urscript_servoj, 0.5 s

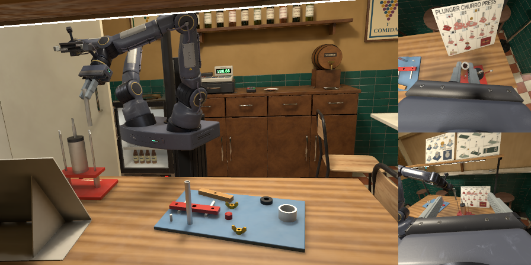R joints -2 -32 -43 103 50 87 89, 271 -355 559, 70 71 -7, 71 -71 -3, 110. L joints -16 22 28 103 109 -60 82, 512 60 375, 67 12 -73, 16 -99 -1, 15. Torso joints 572. Base. Camera 1171 990 491, -80 -55 -25, -55 83 -5
servoj([-0.0313, -0.5593, -0.7497, 1.8029, 0.8644, 1.5130, 1.5551]) # right
rq_move(0) # right
servoj([-0.2707, 0.3922, 0.4808, 1.7934, 1.9054, -1.0434, 1.4242]) # left
rq_move(220) # left
set_torso([0.572])
set_base([0.000, 0.000, 0.0000])

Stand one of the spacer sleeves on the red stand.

servoj([-0.2999, 0.4217, 0.4802, 1.7924, 1.8842, -1.0564, 1.4688]) # left
rq_move(255) # left
set_base([0.000, 0.000, 0.0003])
